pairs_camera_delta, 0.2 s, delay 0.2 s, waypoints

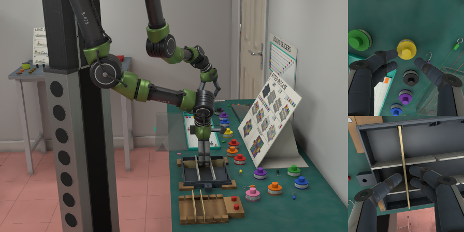R 108 162 1678, 4 97 22, 2 22 -98, 13, tips 0 -16 145, 12 14 147, -12 14 146. L 177 -94 2329, 2 95 32, 96 -11 26, 28, tips 0 23 146, 12 -22 147, -12 -22 147. Base. Camera 721, -3 -95 -32

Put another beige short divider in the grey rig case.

R: position x=-2 y=-21 z=-19 rotation rx=-0.1 ry=-0.2 rz=+0.5 grip=-2 thumb thumb_x=+0 thumb_y=+2 thumb_z=+0 index index_x=+0 index_y=-2 index_z=-1 middle middle_x=+0 middle_y=-2 middle_z=-1 | L: position x=+0 y=+0 z=+0 grip=-1 thumb thumb_x=+0 thumb_y=+0 thumb_z=+0 index index_x=+0 index_y=+0 index_z=+0 middle middle_x=+0 middle_y=+0 middle_z=+0 | base forward=+0 left=+0 turn_left=+0.0
